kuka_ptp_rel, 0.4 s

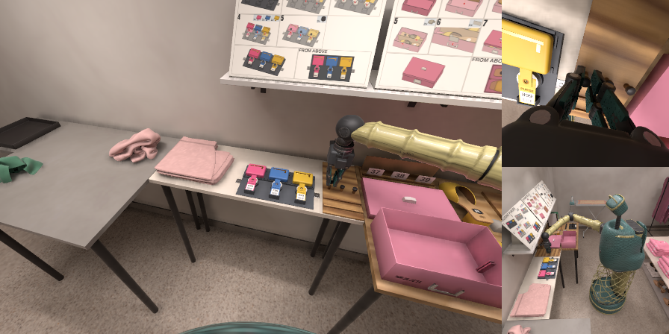R joints 93 53 82 101 91 84 -121, 758 -283 62, 0 0 -100, -19 -98 0, 13. Torso joints 599. Base. Camera 135 4 637, 76 5 -65, 6 -100 0

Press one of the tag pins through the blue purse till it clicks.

PTP_REL {A1 0.32, A2 0.02, A3 0.08, A4 0.02, A5 0.25, A6 0.29, A7 -0.02}
GRIP(7.6)
